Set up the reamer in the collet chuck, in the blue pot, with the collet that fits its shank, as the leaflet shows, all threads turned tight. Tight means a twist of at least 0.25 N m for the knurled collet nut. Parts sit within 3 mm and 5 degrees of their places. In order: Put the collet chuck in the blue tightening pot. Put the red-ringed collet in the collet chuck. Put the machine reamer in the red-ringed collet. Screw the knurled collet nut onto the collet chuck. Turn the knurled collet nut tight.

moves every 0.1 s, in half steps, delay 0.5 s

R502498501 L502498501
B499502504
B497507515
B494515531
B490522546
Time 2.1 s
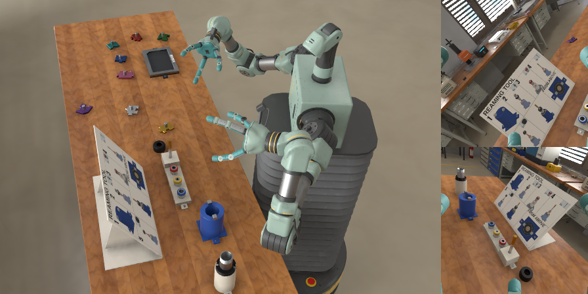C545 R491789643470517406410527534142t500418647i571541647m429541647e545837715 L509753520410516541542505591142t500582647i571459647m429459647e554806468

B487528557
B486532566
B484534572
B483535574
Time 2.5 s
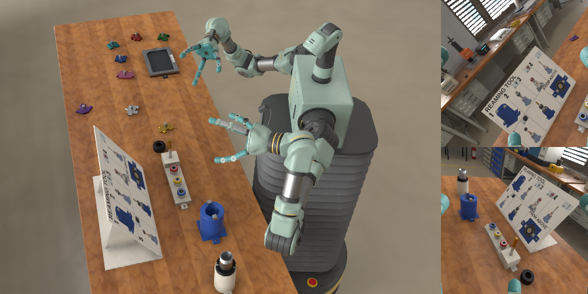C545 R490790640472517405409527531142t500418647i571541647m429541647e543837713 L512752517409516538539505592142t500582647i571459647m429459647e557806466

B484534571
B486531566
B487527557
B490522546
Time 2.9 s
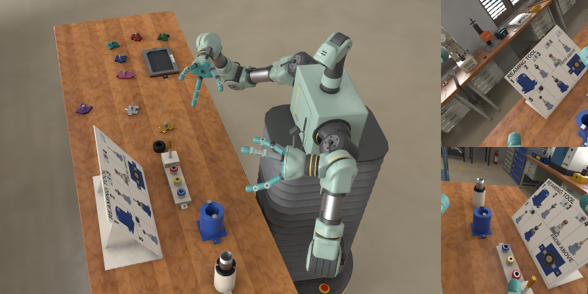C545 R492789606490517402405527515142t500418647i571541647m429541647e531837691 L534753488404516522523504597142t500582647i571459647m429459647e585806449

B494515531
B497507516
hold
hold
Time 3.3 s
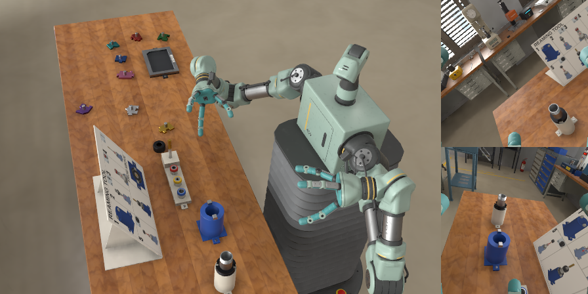C545 R500789569510517402404527495142t500418647i571541647m429541647e521837660 L566753463401516502503504600142t500582647i571459647m429459647e624806434

hold
hold
hold
hold
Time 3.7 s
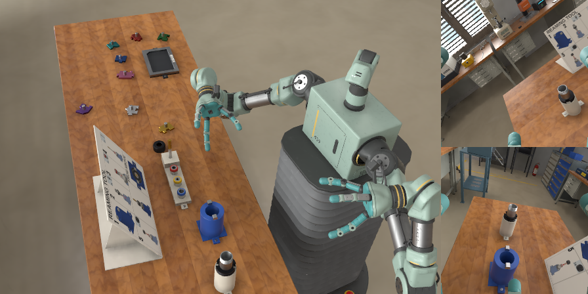C545 R506789555517517403404527488142t500418647i571541647m429541647e519837645 L579753455401516494495504600142t500582647i571459647m429459647e643806430

hold
hold
R488508501506508498500t500502500i499499500m501499500 L482508494502496493500t500498500i498501500m502501500
R477516498512518497500t500510500i492495500m508495500 L463520485505494488500t500490500i491505500m509505500
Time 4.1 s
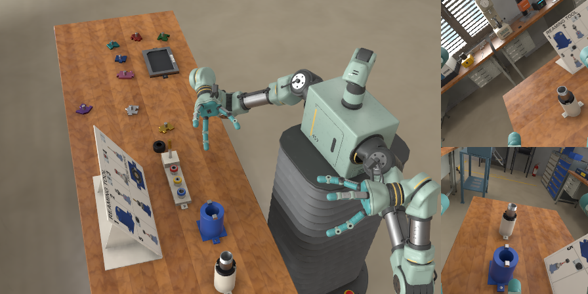C545 R505789556517517403405527488142t500418647i571541647m429541647e519837645 L578753456401516494495505600142t500582647i571459647m429459647e643806431

R468524496515524496500t500512500i490494500m510494500 L445530473509492481500t500488500i490506500m510506500
R464526497517528495500t500511500i491495500m509495500 L436536471511490478500t500489500i490506500m510506500e491488496
R460530498517530495500t500507499i491495499m509495499 L429540467512488476500t500492500i491505500m509505500e484478496
R456532499520532497500t500506500i491495500m509495500 L423544469512486474500t500494500i490506500m510506500e474476495
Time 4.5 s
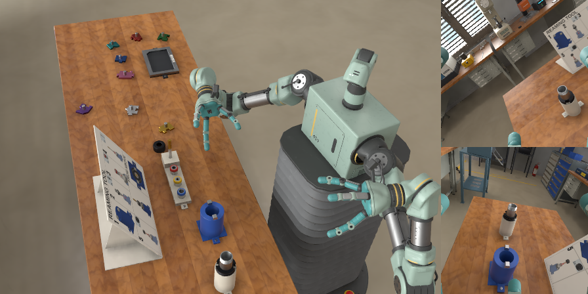C545 R505789556517517403404527488142t500418647i571541647m429541647e519837645 L579753456401516494495504600142t500582647i571459647m429459647e643806430

R457534501522534496500t500505500i491495500m509495500 L419548470513486472500t500495500i490506500m510506500e467472494
R458534505523536494500t500506500i490494500m510494500 L418552472513486472500t500495500i490505500m510505500e451474496
R459534511523536494500t500507500i490494500m510494500 L417556477515484469500t500493500i490506500m510506500e437480496
R459534517523536494500t500508500i490494500m510494500 L417560483515484469500t500492500i490506500m510506500
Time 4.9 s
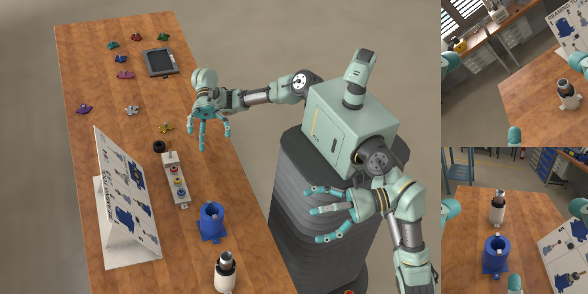C545 R498795555503527404405530506123t500431647i560535647m440535647e518835648 L568759450405529490489499599122t500569647i560466647m440466647e644804430

R463532522524536496500t500508500i490494500m510494500 L419564493514484467500t500492500i490506500m510506500
R466532526524536496500t500508500i490494500m510494500 L422568502514484467500t500492500i491505500m509505500e433472505
R470532529523536494500t500508500i490494500m510494500 L426570511515482465500t500491500i496502500m504502500e436462507
R473530532523536494500t500508500i489494500m511494500 L430574517517482464500t500491500i496502500m504502500e440454508
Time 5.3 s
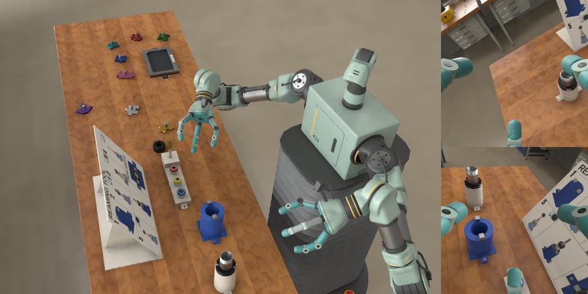C545 R489802555483540410410531531101t500438647i549528647m451528647e517831650 L553769444413547485480494598100t500562647i548472647m452472647e638799429

R477528537523536494500t500511500i495498500m505498500 L435576521519482462500t500489500e433454512
R482528542526536495500t500512500i495497500m505497500e489478505 L439578527518480460500t500492499i487508497m513508497e424458518
R485524543523536494500t500512500e487452512 L445576535518480458500t500497500i499501500m501501500e412464526
R489522544523536494500t500503499i493496498m506496498e484438519 L449576543520480457500t500499500e409470531
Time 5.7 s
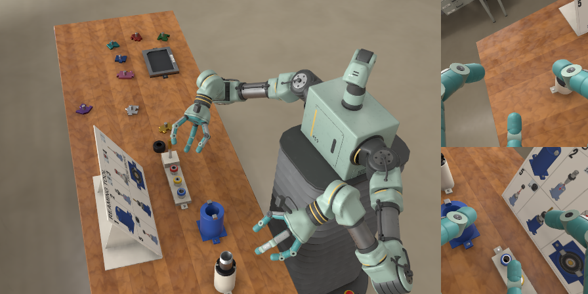C545 R481809559465554423421527555076t500448647i538521647m463521647e515826653 L538783442427566482468490594076t500552647i537479647m463479647e625795429

R492520548523536494500t500513496i480489492m520489492e485432521 L460570550520480457500e410474536
R498516548521534494500t500504499i495498499m505497499e487438514 L468560552520478457500t500499500i503498500m497498500
R501512543519530495500t500515496i487492494m514492494e489448507 L477550552519480462500
R502510539517526495500t500497502i511506504m489506504e490450503 L482542548517482464500
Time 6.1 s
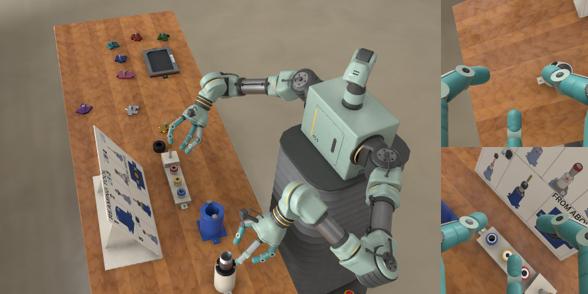C545 R476815567452566442437520575056t500461647i530517647m470517647e514820655 L526798446448584484454489588058t500541647i530483646m470483646e613787431

R504508530515520496500m490506503e490452503 L487534543515486469500e441484536
R503506526514518496500t500493503e492454502 L491528536512488474500
R504504522510514497500e495462503 L493520529509490481500
R505502517508512498500e496472499 L496514522507492486500
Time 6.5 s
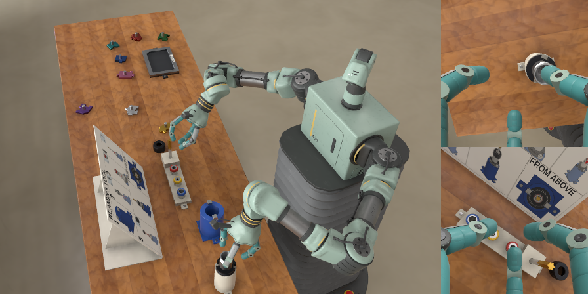C545 R474820576444575464456511589031t500471645i518511643m482510643e512809659 L519811455475596490440493579064t500540647i534480647m466480647e597781438

R505502511e498484499 L500508515
hold
hold
hold
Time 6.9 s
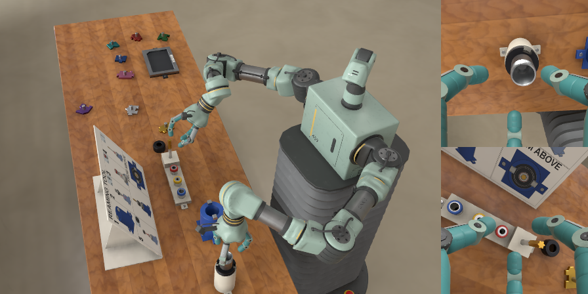C545 R474822582442579479469503595046t500468646i527515646m473515646e510800660 L516818463495600498432498573064t500540647i535480647m465480647e586779445

R502496499
hold
hold
R504496499 L504496499
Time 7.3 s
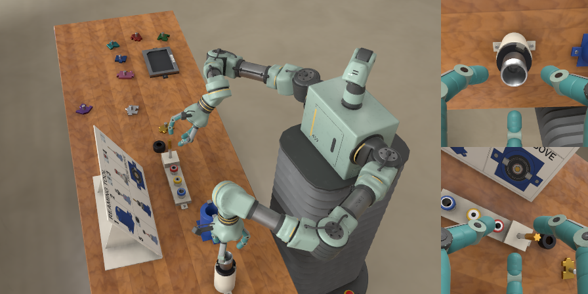C545 R474822584442580483473500596048t500468647i528516647m472516646e510795661 L516820465500600500430500571064t500540647i535480647m465480647e582779447

R506494498 L506496498
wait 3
L504520501t500495500i496502500m504502500
L505542503t500495499i494503499m506503499
L505564503t500484496i480511494m520512494
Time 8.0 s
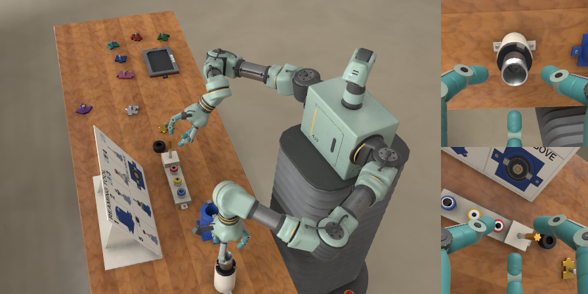C545 R475822584442580483473500596048t500468647i528516647m472516646e510795661 L516820465500600500430500571064t500540647i535480647m465480647e582778447

L504566501t500496499i495503499m505503499
L504558499t500485496i484510494m516510494
L504544499t500506502i509495503m491495503
L502524501i509495503m491494503
L502512501t500510503i511493504m488493504
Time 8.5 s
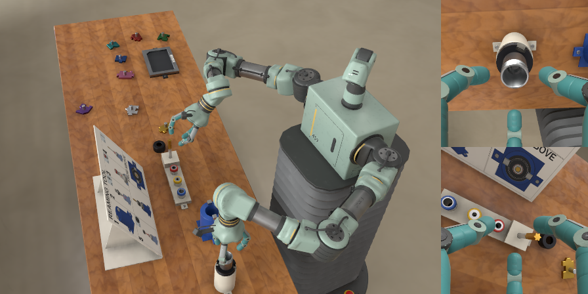C545 R475822584442580483473500596048t500468647i528516647m472516646e510795661 L516823465500600500430500571058t500537647i532481646m468481646e582781447

Lt500504501i505497501m495497501
Li501499500m499500500
Li499501500
Li499501500m501501500
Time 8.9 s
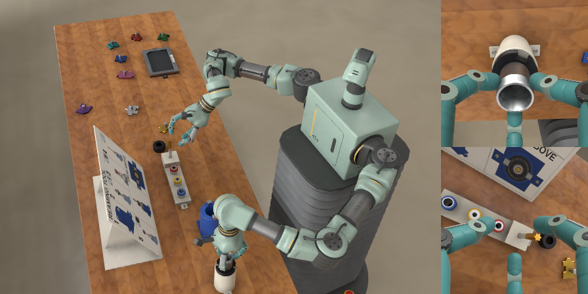C545 R475822584442580483473500596048t500468647i528516647m472516646e510795661 L516834465500600500430500571035t500527644i522488644m478488644e583788446

hold
Lt500495500i495503500m505503500
hold
Lt500495500i495503500m505503500
Lt500495500i495503500m505503500
Lt500495500i495503500m505503500
Lt500495500i495503500m505503500
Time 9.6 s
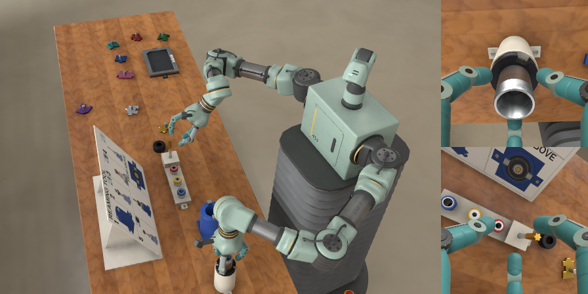C545 R475822584442580483473500596048t500468647i528516647m472516646e510795661 L516836465500600500430500571055t500535647i531482647m469482647e583789446

Lt500495500i495503500m505503500
Lt500499499i498501499m502501499
Lt500486494i482510491m517510491
Lt500474486i468518478m532518479
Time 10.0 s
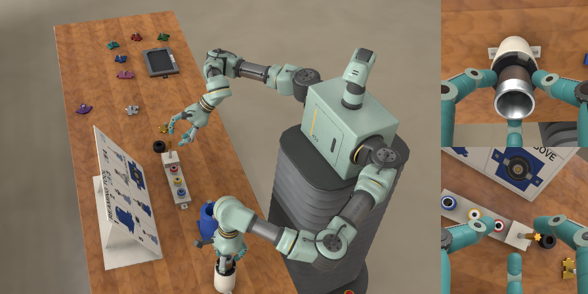C545 R475822584442580483473500596048t500468647i528516647m472516646e510795661 L516836465500600500430500571043t500529647i526486647m474485647e583789446

Lt500466480i459523467m540523468
Lm539522469
R500502500501500496500 Li461522469
R495510497505500486500e493492488 Lt500473485i466520476m534518476
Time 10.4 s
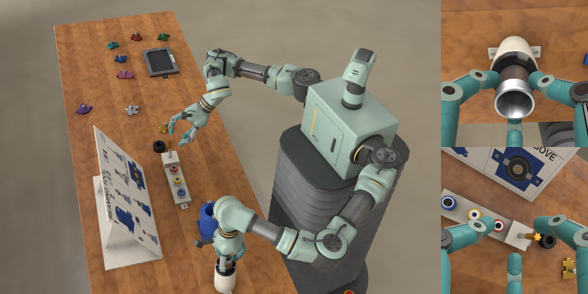C545 R475822584442580483473500596048t500468647i528516647m472516646e510795661 L516836465500600500430500571036t500526647i523487647m478487647e583789446

R488522495506500478500e489488482 Lt500477489i470517481m530515481
R484530494508500469500e485490475
R482536494511500464500e482502465 L502490501
R482536494511500462500 L502478501502502499500
R482536494511500462500 L502458499502506499500t500474486i467519477m533518477
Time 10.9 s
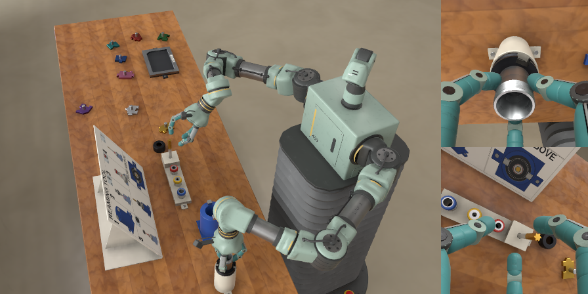C545 R475822584443580483473500596048t500468647i528516647m472516646e510795661 L516836465500600500430500571032t500524646i521488646m479489646e583790446

R486544495511500462500 L502430499500514500500t500471483i463521472m536520473
R489550497511500462500 L504404501499524502500t500468481i460522468m539521469
R491558498509500464500 L505378503499532502500
R494560500508500469500 L503370505500536500500e493418519
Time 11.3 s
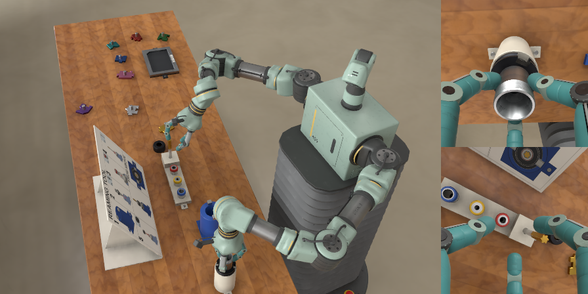C545 R472828583458590488473500596048t500468647i528516647m472516646e508794657 L516836465500600500430500571033t500524646i521488646m479489646e583790446

R498552499508500475500 L502370508500540500500m539522469e488416526
R500534500504500484500 L499390519500540500500e487424530
R502516501 L497414534500540500500e482436534
L493444558500540500500e474460536
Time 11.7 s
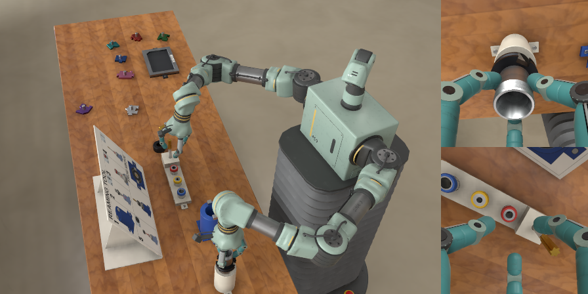C545 R469837582482598495473500596048t500468647i528516647m472516646e505794650 L516827465500600500436500576032t500524645i522488646m479488646e583782446

L488470580500540500500e465482538
L484492595500540500500e458494542
L482500602500540500500e453498548
L482504604500540500500e453502550
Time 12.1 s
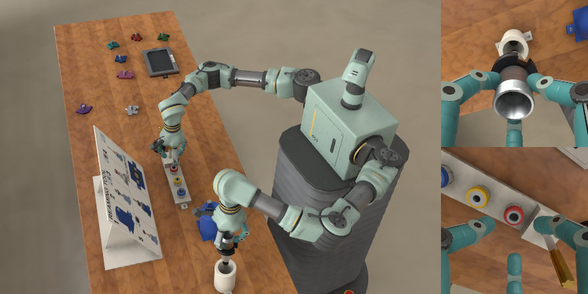C545 R468847581500600500473500596048t500468647i528516647m472516646e503797643 L516806466500600500456500590032t500524645i522488646m479488646e582767449

L484502604500540500500e450504555
L484502604500540500500e455506556
L484502604501540502500e454502560
L485502597502538501500e456498561
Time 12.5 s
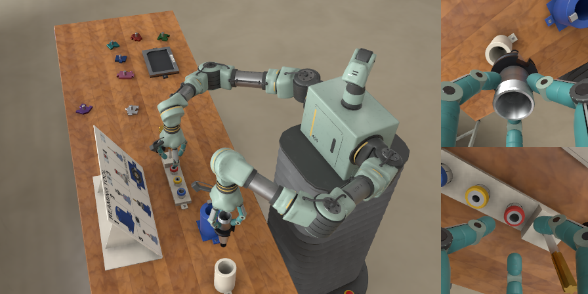C545 R468848582500600500473500596048t500468647i528516647m472516646e503798643 L514800479500600500481500598032t500524645i522488646m479488646e577762455

L486502589502534499500
L490500571500528500500
L496498553501522502500
L498494532501514502500
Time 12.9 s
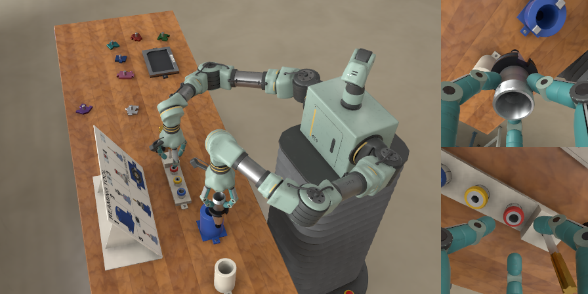C545 R468848582500600500473500596048t500468647i528516647m472516646e503798643 L509803498500600500507500600032t500524645i522488646m479488646e568763464

L502492514
hold
hold
hold
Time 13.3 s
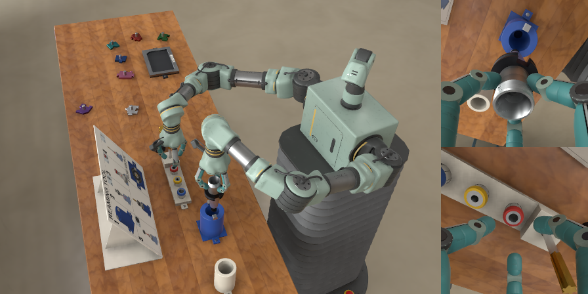C545 R468848582500600499473500596048t500468647i528516647m472516646e503798643 L506805515501600500529500596032t500524645i522488646m479488646e561763475

hold
L506490500
hold
hold
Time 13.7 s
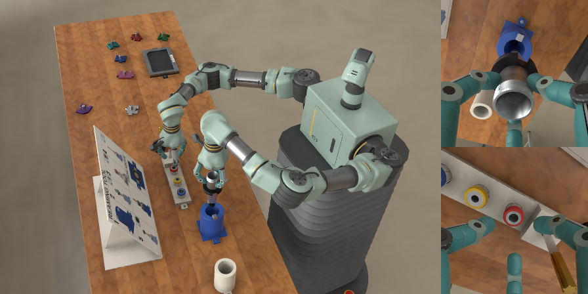C545 R468848582500600500473500596048t500468647i528516647m472516646e503798643 L505805519500600500535500594032t500524645i522488646m479488646e559763478

hold
Rt500503500i498499500m503499500 L506512498500498500500
R504496501t500508498i491495497m509495497 L506534498
Rt500503500i498499500m502499500 L506564498500498500500
Rt500509497i489494496m510494496 L503580497500498500500
R504496499t500498501i503502502m497501502 L506586498
R504498499 L506580498e494572493
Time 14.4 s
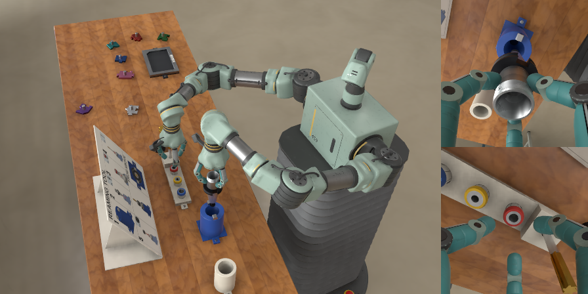C545 R468848582500600500473500596048t500468647i528516647m472516646e503798643 L505805520500600500535500594032t500524645i522488646m479488646e560763477

R506514498i505503502 L506560500t500469483i459521468e495560497
R506534500 L504542501e496544501
R506550500t500499500 L504524501e497522503
R504556501 L504516501e499516502
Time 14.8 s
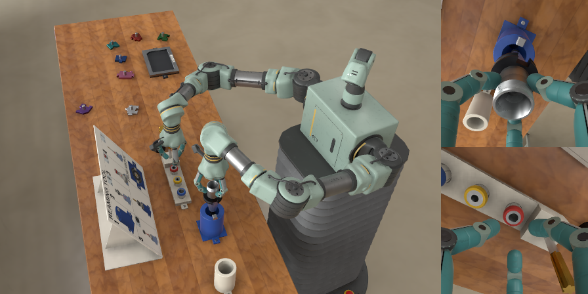C545 R468848582500600499473500596032t500476645i520512645m480512644e503798644 L505819519501600500534500594032t500524645i522488646m479488646e559771475

R504548499 L504510499m540521468e500514500
R504538499 L504508499e499514502
R503516497 L504500499e501504502
Le497498505
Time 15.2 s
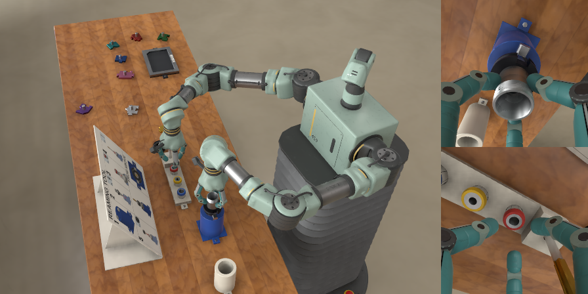C545 R468852582500600500473500596041t500472647i525514647m475514647e503799644 L505832519500600500533500594032t500523645i521487646m479488646e558782474

hold
hold
hold
hold
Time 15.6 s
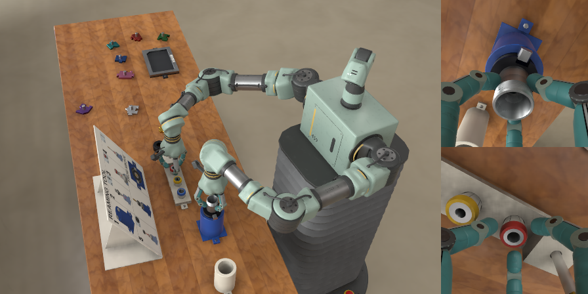C545 R468861582500600499473501596041t500471647i525514647m475514647e504805643 L505835519500600500533500594032t500523645i521487646m479488646e558786474

hold
hold
R502496499
hold
hold
hold
L504490499
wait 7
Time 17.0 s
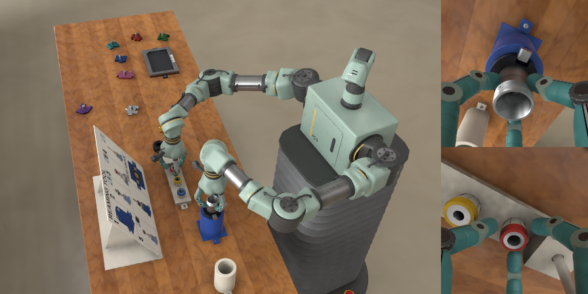C545 R468862582500600499473501596041t500471647i525514647m475514647e504806643 L505835519500600500533500594032t500523645i521487646m479488646e558785474

Rt500505500i496497500m505497500 L504498499t500478489i469517480m531516480
Lt500493497i490506496m510505496
R504496499t500505500i496498500m505497500 Lt500501500i501500500m499500500
Rt500505500i496498500m505497500 Lt500502500i501499500m498499500
Rt500505500i496498500m505497500 Lt500503500i502498500m498499500
Rt500500499i496497500m505497500 Lt500504500i503498500m496498500
Rt500504498i495497498m506497497 Lt500511500i509494500m490494500
Rt500511495i487492493m514492492 Lt500509501i508496500m492495500
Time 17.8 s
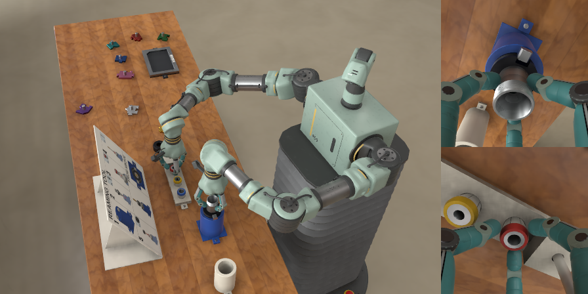C545 R469862582500600499473501596033t500475647i522512647m479512647e504806643 L505835519500600500533500594034t500524646i522487647m479487646e558786473

Rt500518492i480489488m520489487 Lm494497500
Rt500513495i485491492m515492492 Li502499500
Rm514492493 L504492499t500501500
L504472499
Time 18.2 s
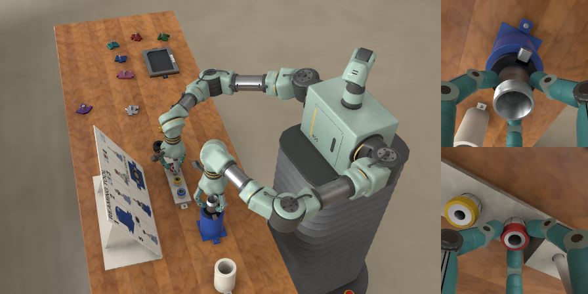C545 R469862582500600499473501596029t500477647i520511647m482510648e504806643 L505835519500600500533500594042t500528646i525485647m475486646e558785474

L506448498
L507420494501498502500
R502492499 L514406484500494506500
R504480499 L528418457498484515500
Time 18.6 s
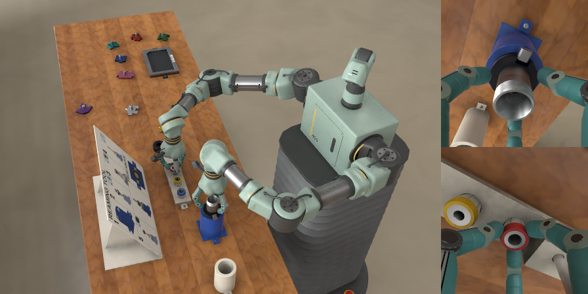C545 R469862582500600499473501596026t500478646i519511646m483509646e504806643 L505835519500600500533500594058t500536647i532482647m468482647e558785474

R504464499 L544444434497474521500e551486428
R503436497 L554468417497470526500e562512415
R507414494 L558482414497468526500
R514394482500498500500t500514494i483489490m516491491 L558488414495468526500
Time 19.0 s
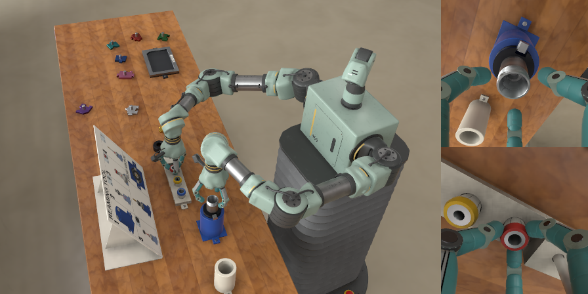C545 R469862582500600499473501596026t500478646i519511646m483509646e504806643 L506825519500600500533500594058t500537647i532481647m468482647e558780474

R524390465502494499500t500516493i481488489m518490490 L556490417495468526500
R537400438502490499500t500517492i479487487m520489488 L554488417495468528500
R549416419500486500500 L556488417497468528500
R558430406500484500500 L556490415497468528500e584522442
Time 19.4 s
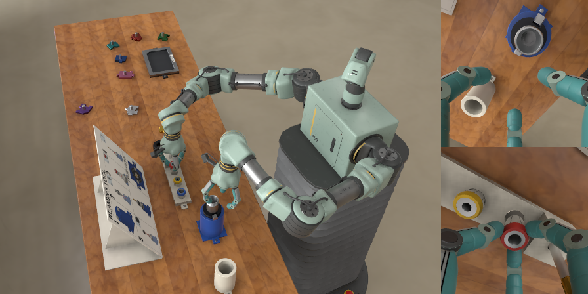C545 R468854582500600499473501596026t500478646i519511646m483509646e504803643 L513815507486599497517506598058t500537647i532481647m468482647e567775462

R561434403500484500500e487466414 L556490415497468526500e584524449
R560436401500484500500e490470409 L554490417495468526500
R559440403500484500500 L553488420495468526500e589508460
R560444401500484500500 L551488426496470524500e592498463
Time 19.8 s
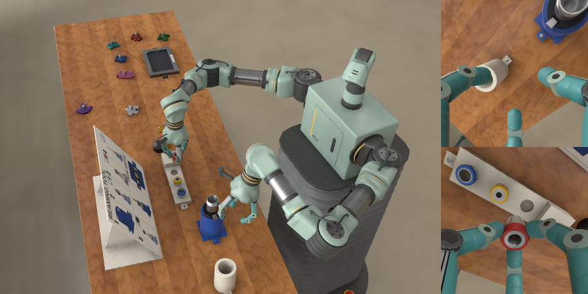C545 R473836574500600500469500595025t500479646i519511646m483509646e501791639 L522814491470595489495510599058t500537647i532481647m468482647e582777447

R562452400500484500500 L544490434496474522500
R563462396500484500500 L534492449496480518500
R561472397500484500500e518466396 L524494467497486511500
R558486401498484501500e520476406 L512496484500492506500
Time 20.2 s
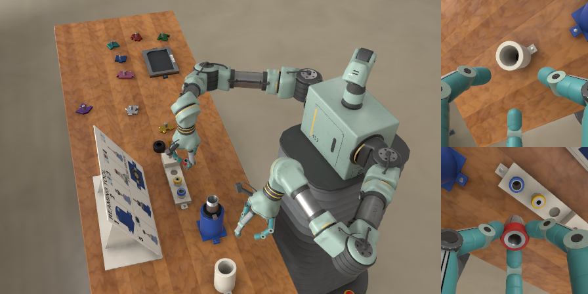C545 R484824556500600500459500591025t500479646i519511646m484509646e499784625 L532812475457588480473509596058t500537647i532481647m468482647e598781437

R553494413498486501500e522486413
R543500435498488499500
R530500457i480486487m519490489
R515498479498496501500 L501496504
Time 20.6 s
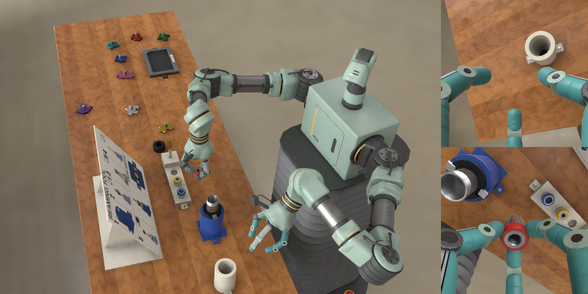C545 R495816536500600501450499586025t500479646i519511646m484509646e499778606 L539810463449581470457506590058t500537647i532481647m468482647e614781431

hold
hold
hold
hold
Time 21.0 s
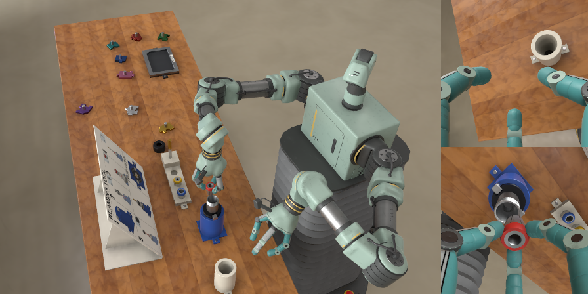C545 R504816521500600500442500582025t500479646i519511646m484509646e503774590 L540810461448580469455505589058t500537647i532481647m468482647e617782431

hold
R500498506 L499496504
L500496506
hold
hold
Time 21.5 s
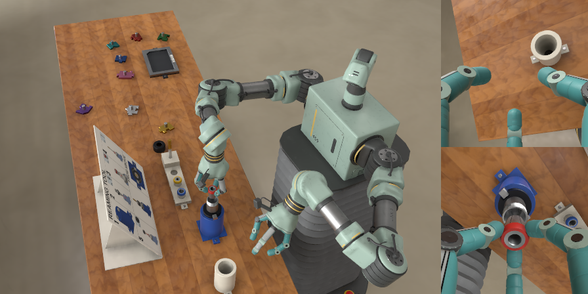C545 R505816519500600500441500581025t500479646i519510646m484509646e504774587 L540810461448580469455506589058t500537647i532481647m468482647e617782431

hold
R503512505
R506530507
R506542509
R503542505m518489490
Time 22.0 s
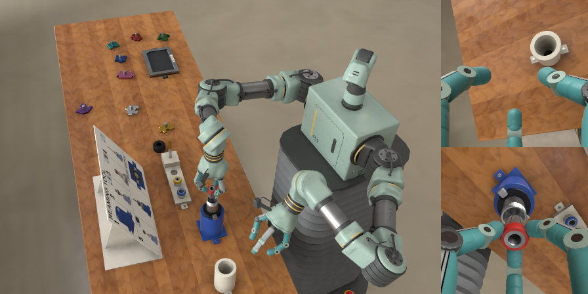C545 R505816519500600500441500581025t500479646i519510646m484509646e504774588 L540810461448580469455506589058t500537647i532481647m468482647e616782431

R501534504
R501528504
R503514503
hold
hold
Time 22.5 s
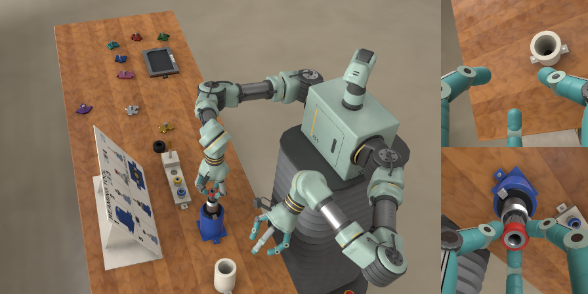C545 R506821520500600500442500581025t500479646i519510646m484509646e503778589 L540810461448580469455506589058t500537647i532481647m468482647e616782431

hold
R501498504t500509497i489493495m509494496
Rt500501500i499500500m501500500
Rt500498500i501501500m499501500
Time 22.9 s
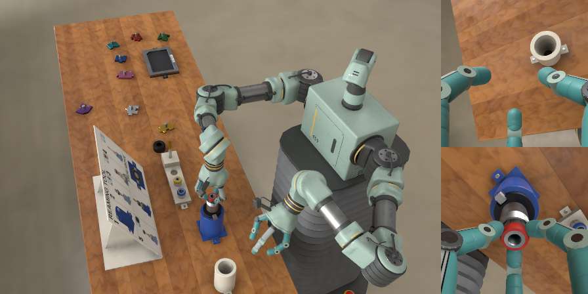C545 R506827520500600500441500581025t500479646i519510646m484509646e503782589 L540810461448580469455506589058t500537647i532481647m468482647e616782431

Rt500498500i502501500m498501500
Rt500497499i503501499m497501499
Rt500495500i505502500m493504500
hold
Ri502502500
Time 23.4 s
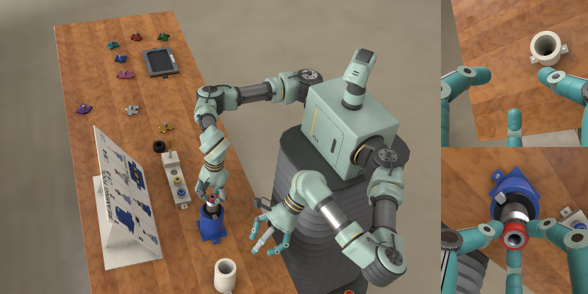C545 R506827520500600500441500581027t500478647i520511646m483509647e503782589 L540810461448580469455506589058t500537647i532481647m468482647e616782431

hold
Ri500501500
hold
hold
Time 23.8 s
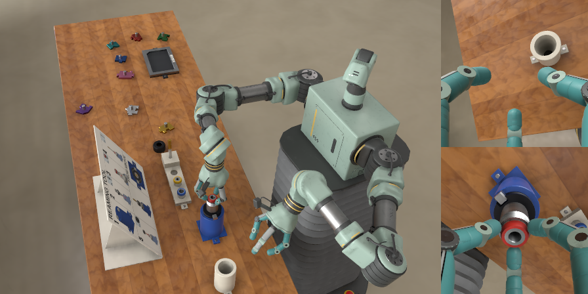C545 R506827520500600500441500581034t500474646i523512646m480511646e503782589 L540810461448580469455506589058t500537647i532481647m468482647e616782431

R501484504
R501464504
R495444514495502505500e499472511
R488438532488504516500e491476542
R478448556478508527500e481496576
R471470570472510534500
